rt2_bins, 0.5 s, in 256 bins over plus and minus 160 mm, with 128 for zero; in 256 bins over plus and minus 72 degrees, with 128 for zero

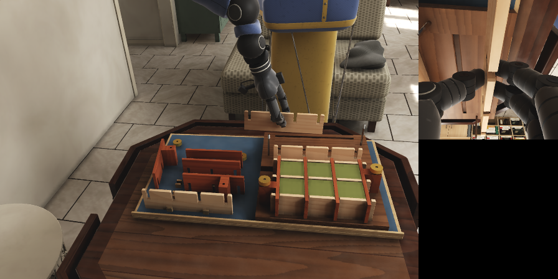R 756 -122 864, -5 34 -94, -100 2 6, 2, tips 0 -13 176, 15 11 177, -15 11 177. Camera 1769 -151 1493, -81 -17 -57, -14 99 -8

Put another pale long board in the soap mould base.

0 116 200 124 127 128 129 255 128 128 128 128 128 128 128 128 128
